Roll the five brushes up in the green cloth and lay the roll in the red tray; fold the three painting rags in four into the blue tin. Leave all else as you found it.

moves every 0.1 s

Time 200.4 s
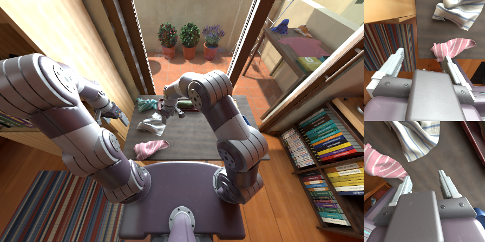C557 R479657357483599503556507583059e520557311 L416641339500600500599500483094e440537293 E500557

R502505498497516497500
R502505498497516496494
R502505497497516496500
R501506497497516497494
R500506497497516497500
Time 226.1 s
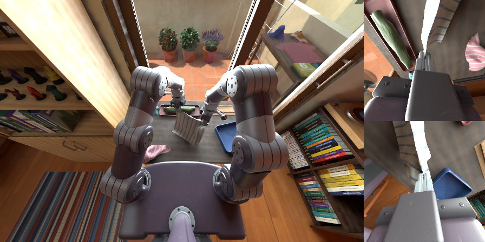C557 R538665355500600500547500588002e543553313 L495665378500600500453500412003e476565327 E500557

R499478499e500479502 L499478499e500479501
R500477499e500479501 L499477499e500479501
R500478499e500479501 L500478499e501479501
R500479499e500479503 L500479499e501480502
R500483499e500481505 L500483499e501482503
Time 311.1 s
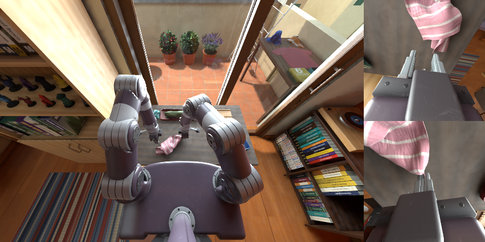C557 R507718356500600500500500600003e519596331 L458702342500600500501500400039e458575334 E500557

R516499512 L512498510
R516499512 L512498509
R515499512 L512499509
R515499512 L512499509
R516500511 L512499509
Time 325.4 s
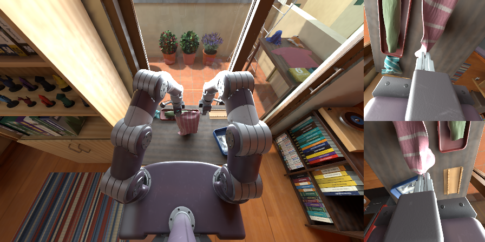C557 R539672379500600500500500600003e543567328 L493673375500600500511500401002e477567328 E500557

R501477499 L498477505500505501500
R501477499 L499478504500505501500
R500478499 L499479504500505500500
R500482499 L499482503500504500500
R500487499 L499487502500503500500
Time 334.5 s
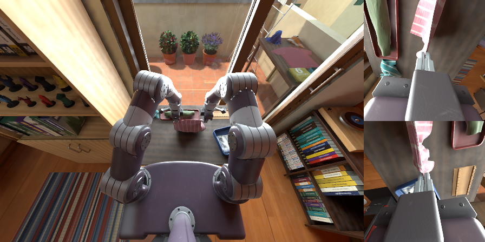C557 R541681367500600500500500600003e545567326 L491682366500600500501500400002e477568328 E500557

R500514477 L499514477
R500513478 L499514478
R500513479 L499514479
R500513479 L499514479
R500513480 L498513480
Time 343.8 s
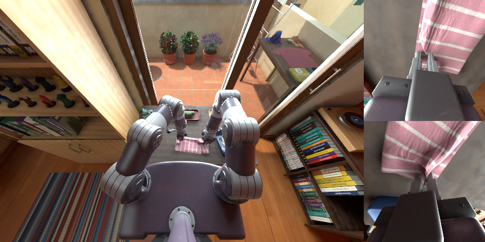C557 R548723347500600500446500584016e548597339 L499724353500600500489499401018e489601333 E500557

R496499504 L500500506
R496499504 L500501504
L500500502
hold
hold
hold
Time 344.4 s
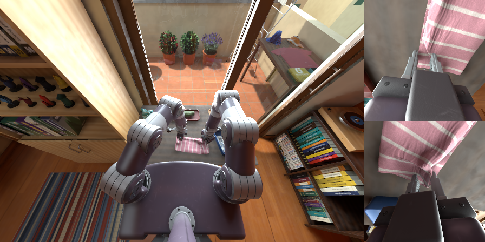C557 R547723349500600500446500584030e547597340 L499724355499600500489500401030e489601334 E500557

R500499499
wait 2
R499494499500501500500 L500495499
R499488499500502500500 L500489498
R497484498500504500500 L500486496
R496483496500507500500 L500485495
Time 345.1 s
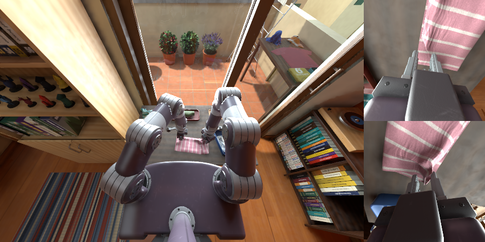C557 R546718348500600500450500587030e547593338 L499720354499600500489500401030e489598333 E500557

R494483496500509500500 L500486495
R494484497500509500500 L500486494
R494485498500508500500 L500486494
R495487498500507500500 L500487494
R497490498500505500500 L500492496
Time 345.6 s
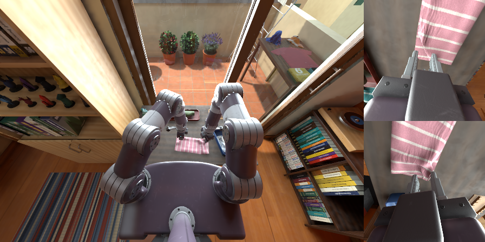C557 R544711347500600501463499593030e545585336 L500714352500600501489500401030e489591331 E500557

R498494498500503500500
hold
R499499499
hold
hold
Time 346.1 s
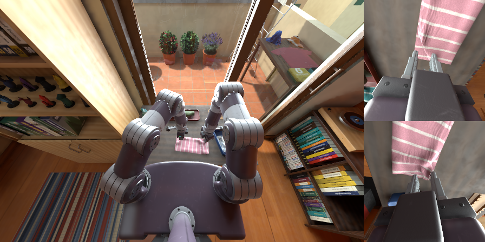C557 R544710347500600500465499594030e544584336 L500713352499600500489500401030e489590331 E500557

L498502498499493500497
L496505497499485499497
L495506497499482499500
L495506497499482500500
L496506498499483500500
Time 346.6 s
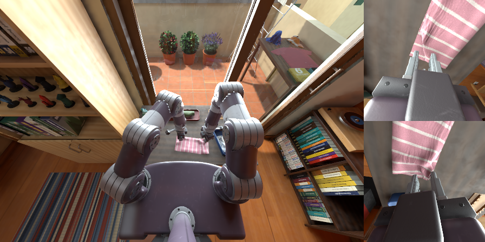C557 R544710347500600500465500594030e545584336 L498716351500600498516498401027e488592332 E500557

L496506497498483500500
L496506497498484499500
L497506497499486499500
L498507498500490500500
L498507499500494500500
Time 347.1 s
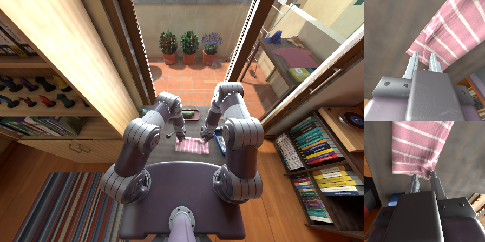C557 R544710347500600500465500594030e545584336 L497720350501600496539496408027e487596333 E500557

L499507499
L499506499
L500505499
L500504499
L500503499
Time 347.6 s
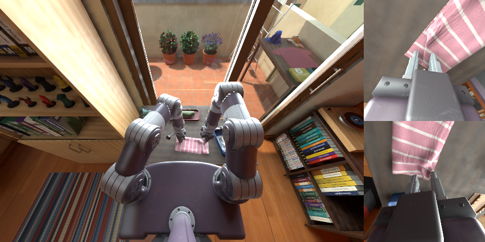C557 R544710347500600500465500594030e544584336 L497723350501600496540496408027e487599334 E500557

L499502499
L499502500
L499502500
L500501499
hold
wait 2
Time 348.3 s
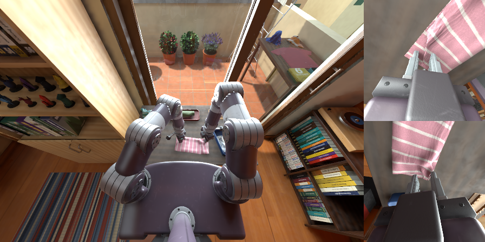C557 R544710347500600500465500594030e545584336 L497725350501600496540496408027e487600334 E500557

L499500499500500500497
hold
L500500499500500500497
hold
L499500500500500500497
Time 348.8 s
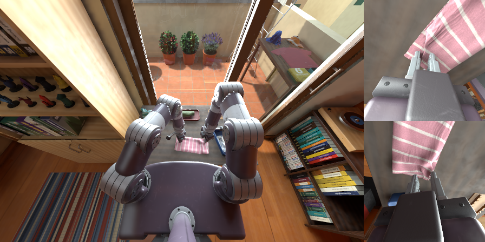C557 R544710347500600500465500594030e544584336 L497725350501600496540496408018e487600334 E500557

hold
L499500499501500500497
L500500499
L500500499500500500497
hold
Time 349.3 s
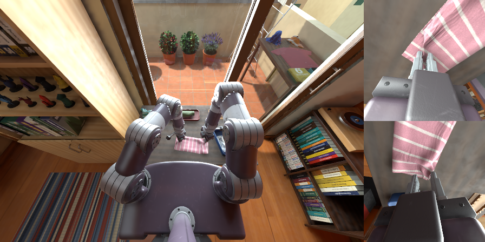C557 R544710347500600500465499594030e544584336 L497724350501600496540496408012e487600334 E500557

L499500500500500500497
hold
L500500499500500500497
hold
L499501499
hold
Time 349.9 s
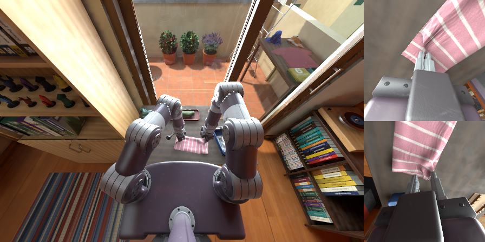C557 R544710347500600500465500594030e544584336 L496724350501600496540496408004e487600334 E500557

hold
hold
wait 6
L499501499501500500497
hold
hold
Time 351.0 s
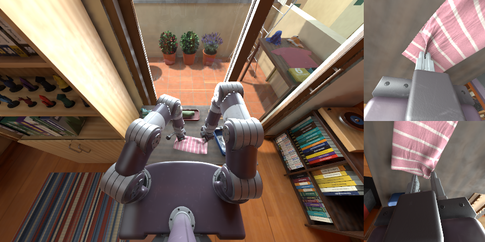C557 R544710347500600500465499594030e544584336 L496724350501600497540496408002e487600334 E500557

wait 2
L500497498501500500504
L500494497502500501500
L500492497503500502500
L501491497505500502500
L501490496507500503500
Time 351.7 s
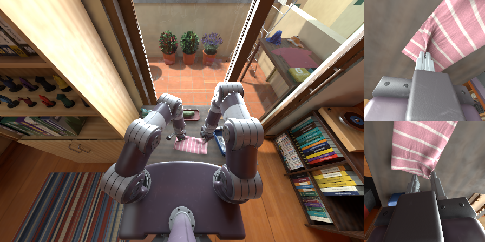C557 R544710347500600500465500594030e544584336 L497722349499600501540501408002e489597332 E500557

L502490496509500504500
L502490496511500505500
L501490495514500506500
L500490494514499506500
L499491494513499505500
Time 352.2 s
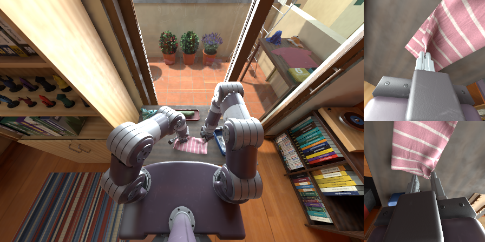C557 R544710347500600500465500594030e544584336 L498716348490597522539524411002e488597313 E500557

L499493495509500504500
L499496497505500503500
L499498498502500502500
L499500498501500501500
hold
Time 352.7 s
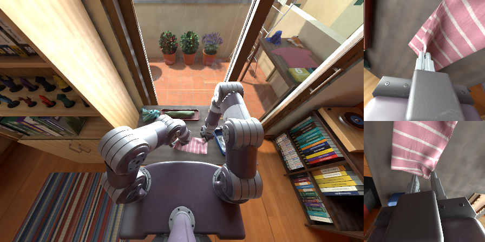C557 R544710347500600500465500594030e544584336 L498715347486594531537534414002e487598305 E500557

hold
L498500501504500501500e503503498
L498501503509500503500e504508494
L498502502510500504500
L499502501509500504500
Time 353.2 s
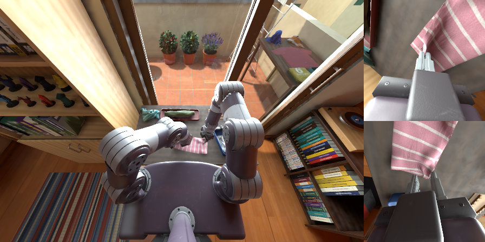C557 R544709347500600500465500594030e544583336 L497714348482590540536544417002e488599303 E500557

L500503499507500503500
L500506497e506509498
L501508495
L502509494
L502508493498500499500
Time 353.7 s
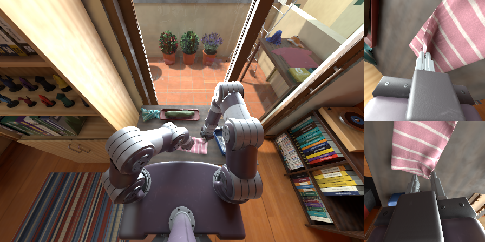C557 R544709347500600500465500594030e544583336 L498718347480587545534550420002e490604301 E500557

L503506492496500498500e505500505
L503506491495500497500e504498505
L503505492495500497500e502499504
Re500500498 L501503494e501500504
Le502499503
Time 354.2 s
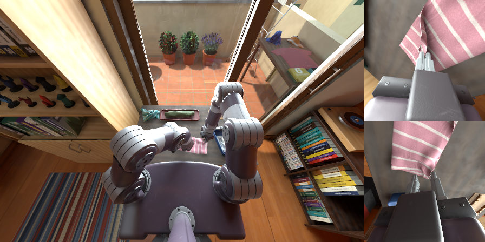C557 R544710347500600500465499594030e544584336 L499722344483591539536542417002e492605303 E500557

hold
hold
hold
L499500499e496503497
hold
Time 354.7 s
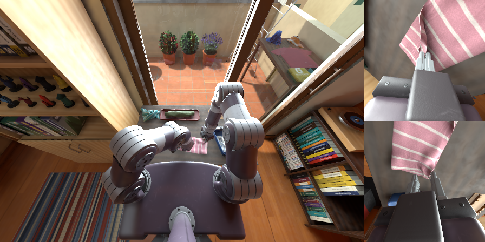C557 R544709347500600500465499594030e544583336 L499722344483591539536542417002e492605303 E500557

hold
L499500502495500498500
L498501503490500496500
L498502504488500495500
Re500500501 L498501504488500495500e494495520
